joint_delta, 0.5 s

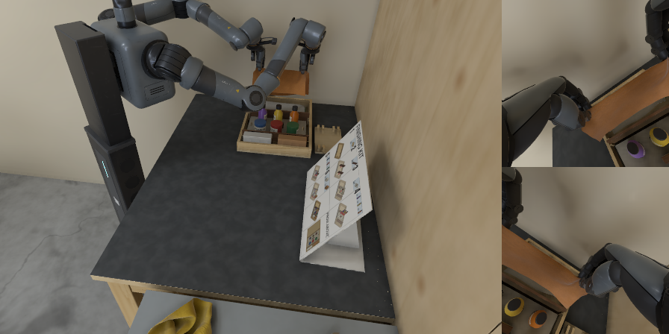R joints 43 35 1 86 56 -95 -20, 666 -298 1086, -3 3 -100, 78 63 0, 0, tips 17 44 122, 24 57 124, 6 55 124, -14 43 56. L joints 103 12 -86 85 73 -100 130, 546 -151 1085, 2 -3 -100, -79 -62 0, 0, tips 17 -44 121, 25 -58 124, 6 -57 124, -14 -43 56. Torso joints 704. Base. Camera -439 -1141 1679, 53 56 -64, 73 -68 1

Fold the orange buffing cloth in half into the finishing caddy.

R501500500497500501498500t503523489i499487494m500488494r500500500 L500501500500500500500500t503481491i499513495m500511494r500500500 B501500501
